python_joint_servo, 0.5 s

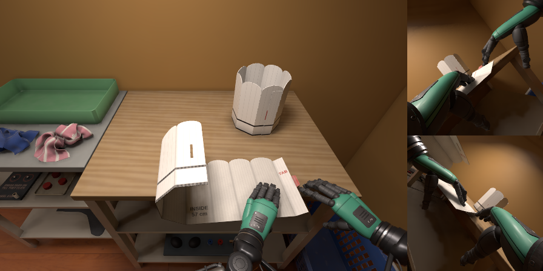R joints -27 34 16 106 118 -36 -95, 416 -316 790, 56 27 -78, 61 50 61, 96, tips 15 -12 123, 22 107 124, 4 106 126, -13 107 122, -28 105 102. L joints 25 9 -76 88 120 43 -93, 420 -187 771, 59 -34 -73, -63 37 -68, 96, tips 15 12 123, 21 -105 124, 4 -106 125, -13 -107 122, -28 -104 102. Torso joints 258. Base. Head 0 36. Camera 134 0 1318, 74 0 -67, 0 -100 0
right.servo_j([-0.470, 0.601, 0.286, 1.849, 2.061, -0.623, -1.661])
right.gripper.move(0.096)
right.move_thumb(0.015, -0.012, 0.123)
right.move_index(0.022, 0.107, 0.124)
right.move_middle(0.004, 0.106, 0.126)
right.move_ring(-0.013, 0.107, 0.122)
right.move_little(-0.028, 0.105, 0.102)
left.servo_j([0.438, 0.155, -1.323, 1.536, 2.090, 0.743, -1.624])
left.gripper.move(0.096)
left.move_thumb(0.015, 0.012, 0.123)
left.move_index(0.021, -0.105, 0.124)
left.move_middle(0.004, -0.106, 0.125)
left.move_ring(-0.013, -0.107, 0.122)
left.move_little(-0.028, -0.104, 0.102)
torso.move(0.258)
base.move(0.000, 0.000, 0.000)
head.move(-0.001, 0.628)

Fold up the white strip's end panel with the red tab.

right.servo_j([-0.357, 0.727, 0.234, 1.749, 2.008, -0.627, -1.563])
right.move_index(0.022, 0.106, 0.124)
left.servo_j([0.439, 0.153, -1.323, 1.528, 2.115, 0.742, -1.641])
left.gripper.move(0.089)
left.move_thumb(0.015, 0.013, 0.123)
left.move_index(0.021, -0.108, 0.123)
left.move_middle(0.005, -0.099, 0.127)
left.move_ring(-0.012, -0.106, 0.121)
